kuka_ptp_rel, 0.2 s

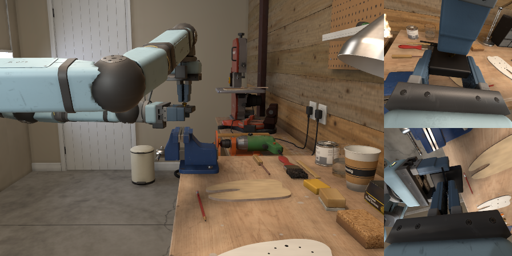R joints 88 47 -72 79 86 -107 -2, 688 -395 247, 0 0 -100, 56 -83 0, 7. L joints 72 -22 -77 48 -14 -11 78, 685 -392 202, 56 -83 0, -83 -56 0, 55. Torso joints 276. Camera 32 -1099 341, 69 70 -19, 72 -70 -1

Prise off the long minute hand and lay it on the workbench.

R: PTP_REL {A1 0.08, A2 -0.03, A3 0.03, A4 -0.07, A5 0.02, A6 -0.10, A7 -0.04}
R: GRIP(0.4)
L: GRIP(45.4)
